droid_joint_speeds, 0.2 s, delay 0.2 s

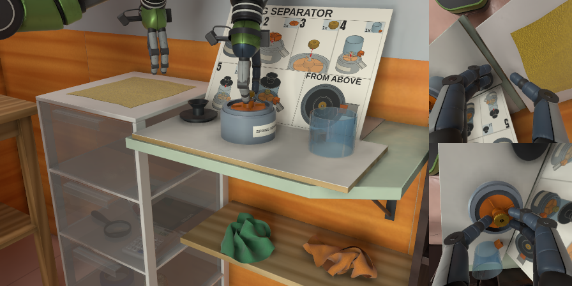R joints -23 49 33 -10 -109 -21, 659 17 111, 15 14 -98, 72 66 21, 28, tips 0 -23 145, 12 22 147, -12 22 146. L joints -2 15 93 -39 -96 -111, 573 273 137, 0 0 -100, 26 97 0, 32, tips 0 25 145, 12 -24 147, -12 -24 146. Torso joints 752. Camera 88 -741 354, 50 79 -35, 84 -54 -2

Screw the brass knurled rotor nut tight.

[-0.03, -0.21, 0.39, -0.39, 0.72, -1.95, 0.78, 0.000, 0.000, 0.000, 0.000, 0.000, 0.000, 0.000, 0.000, 0.000, 0.00, 0.00, 0.00, 0.00, 0.00, 0.00, 0.74, 0.000, 0.000, 0.000, 0.000, 0.000, 0.000, 0.000, 0.000, 0.000, 0.000]
